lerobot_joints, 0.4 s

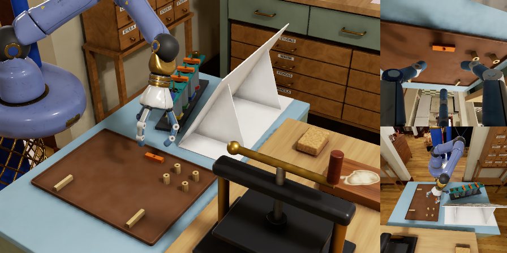R joints -59 62 -69 96 35 57 8, 550 22 889, 5 -44 -89, 93 -31 21, 77, tips 0 -47 147, 40 23 146, -40 23 147. Torso joints 507. Base. Camera 1264 -802 1660, -48 68 -56, 83 56 -3
{"j1.pos": -58.5, "j2.pos": 61.6, "j3.pos": -68.8, "j4.pos": 95.6, "j5.pos": 34.9, "j6.pos": 56.7, "j7.pos": 7.6, "grip.pos": 54, "thumb_x.pos": 0.0, "thumb_y.pos": -46.6, "thumb_z.pos": 146.7, "index_x.pos": 40.3, "index_y.pos": 23.2, "index_z.pos": 146.3, "middle_x.pos": -40.2, "middle_y.pos": 23.3, "middle_z.pos": 146.5, "t1.pos": 506.6, "forward.pos": 0.0, "left.pos": 0.0, "turn_left.pos": 0.0}

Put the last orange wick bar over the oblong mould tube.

{"j1.pos": -59.1, "j2.pos": 68.4, "j3.pos": -69.2, "j4.pos": 94.1, "j5.pos": 37.1, "j6.pos": 57.0, "j7.pos": 14.0, "grip.pos": 55, "thumb_x.pos": 0.0, "thumb_y.pos": -46.6, "thumb_z.pos": 146.6, "index_x.pos": 40.2, "index_y.pos": 23.4, "index_z.pos": 146.3, "middle_x.pos": -40.0, "middle_y.pos": 23.2, "middle_z.pos": 146.5, "t1.pos": 507.1, "forward.pos": 0.0, "left.pos": 0.0, "turn_left.pos": 0.0}
